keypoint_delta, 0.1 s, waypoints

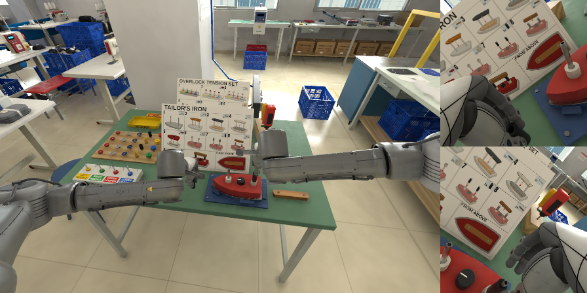R 137 536 508, -1 100 0, 13 0 99, 32, tips 15 26 134, 25 75 135, 6 75 135, -11 44 72. L -108 596 489, 0 100 0, -14 0 -99, 10, tips 16 -36 134, 26 -61 135, 7 -62 135, -11 -47 60. Base. Head 8 40. Camera 689, 0 65 76, 100 0 0

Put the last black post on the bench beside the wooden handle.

R499541499502500512499500491t501506500i500496500m500495500r500500499 L500543501503500510500500491t499485495i498509497m500505498r500501500 B499500500 E499500
